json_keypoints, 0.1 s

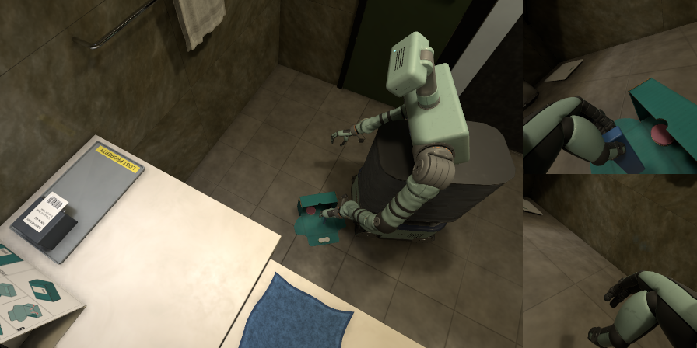R 348 -292 274, 23 21 -95, 95 -26 17, 40, tips 12 13 104, 18 66 105, 4 66 105. L 409 122 187, 2 -33 -94, -96 -27 8, 10, tips 13 -27 104, 18 -49 105, 3 -50 105. Base. Camera 666 781 1757, 6 -49 -87, -100 -9 -2
{"right": {"points": [320.1, -317.4, 388.4, 319.2, -284.6, 269.1, 376.4, -300.4, 279.6], "thumb": [12.2, 12.9, 104.0], "index": [17.9, 65.7, 105.4], "middle": [3.7, 65.8, 105.4]}, "left": {"points": [406.5, 162.2, 299.8, 394.6, 118.3, 187.8, 422.9, 126.2, 185.6], "thumb": [12.8, -27.3, 104.3], "index": [17.5, -48.9, 105.4], "middle": [3.1, -49.9, 104.8]}, "base": [0.0, 0.0, 0.000]}

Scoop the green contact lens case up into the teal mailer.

{"right": {"points": [319.9, -317.1, 388.6, 318.9, -284.4, 269.3, 376.4, -300.2, 279.8], "thumb": [12.3, 12.7, 104.0], "middle": [3.5, 66.1, 105.4]}, "left": {"points": [417.1, 180.6, 323.3, 415.4, 132.3, 213.0, 434.6, 137.7, 212.2], "thumb": [14.7, -49.0, 95.5], "index": [16.6, -35.5, 100.3], "middle": [3.9, -42.0, 100.9]}, "base": [-0.1, 0.0, 0.000]}
